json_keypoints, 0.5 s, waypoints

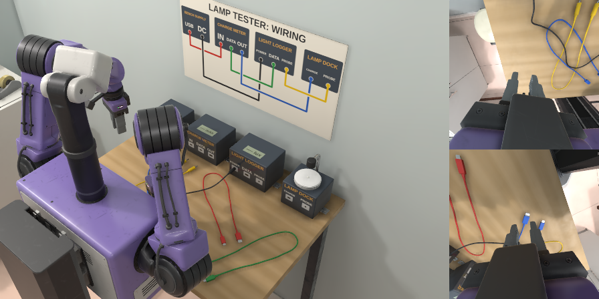R 293 39 87, 0 0 -100, -93 36 0, 26. L 405 360 157, 0 -1 -100, -30 -95 1, 26. Base. Camera -326 -681 1104, 59 48 -65, 63 -78 0
{"right": {"points": [293.0, 39.2, 207.4, 314.4, 30.6, 87.4, 271.8, 47.3, 87.3]}, "left": {"points": [404.8, 360.6, 276.6, 397.9, 337.8, 156.8, 411.7, 381.5, 156.5]}, "base": [0.0, 0.0, 0.000]}

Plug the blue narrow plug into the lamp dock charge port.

{"right": {"points": [289.8, 46.5, 205.6, 312.5, 49.7, 85.6, 267.3, 42.8, 85.6]}, "left": {"points": [405.0, 360.0, 276.7, 398.2, 337.2, 156.8, 411.9, 380.9, 156.5]}, "base": [-0.1, 0.0, 0.000]}
